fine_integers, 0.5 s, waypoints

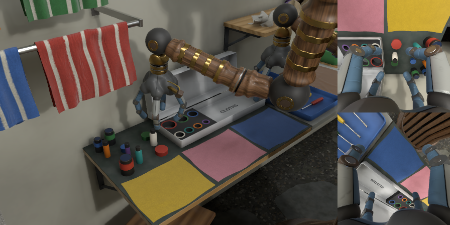R 401 -64 951, 0 0 -100, 0 100 0, 195, tips 0 -110 179, 109 0 179, 0 109 179, -109 0 179. L 559 380 935, 8 0 -100, -70 71 -6, 96, tips 0 58 179, 58 0 179, 0 -58 179, -58 0 179. Base. Camera -261 929 1541, 70 -50 -52, -60 -80 -5
40139,-6431,95055,-1,-31403,20,19540,0,-10957,17894,10937,1,17899,3,10937,17899,-10938,2,17899,55949,38021,93460,-11694,28375,-510,9597,0,5779,17877,5776,0,17920,-1,-5778,17918,-5777,1,17918,0,0,0

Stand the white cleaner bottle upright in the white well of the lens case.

40151,-6439,95046,0,-31407,6,19540,0,-10955,17894,10935,1,17900,3,10935,17900,-10935,2,17900,59174,38303,90218,-11862,28803,-157,5188,0,3455,17877,3354,0,17927,-2,-3356,17925,-3355,2,17925,8,21,-2
